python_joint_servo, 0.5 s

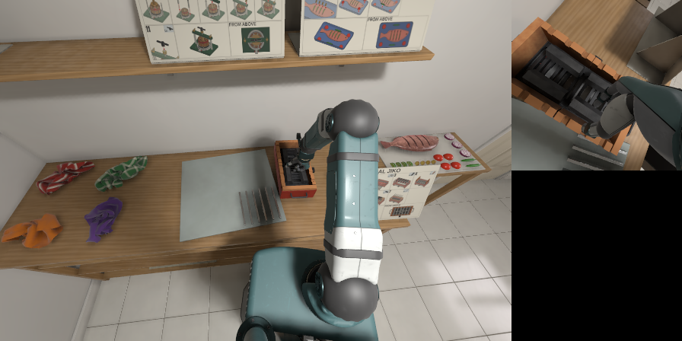R joints -3 50 100 22 92, 597 66 162, 8 61 -79, 11 -79 -60, 26, tips 15 18 125, 16 74 125, 7 44 72. Torso joints 852. Base. Head 7 55. Camera 12 182 953, 57 7 -82, 12 -99 0
arm.servo_j([-0.061, 0.880, 1.743, 0.388, 1.598])
arm.gripper.move(0.026)
arm.move_thumb(0.015, 0.018, 0.125)
arm.move_index(0.016, 0.074, 0.125)
arm.move_middle(0.007, 0.044, 0.072)
torso.move(0.852)
base.move(0.000, 0.000, 0.000)
head.move(0.120, 0.961)

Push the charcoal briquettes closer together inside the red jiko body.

arm.servo_j([-0.064, 0.880, 1.737, 0.382, 1.330])
arm.gripper.move(0.044)
arm.move_thumb(0.015, 0.006, 0.124)
arm.move_index(0.015, 0.088, 0.125)
arm.move_middle(0.006, 0.044, 0.074)
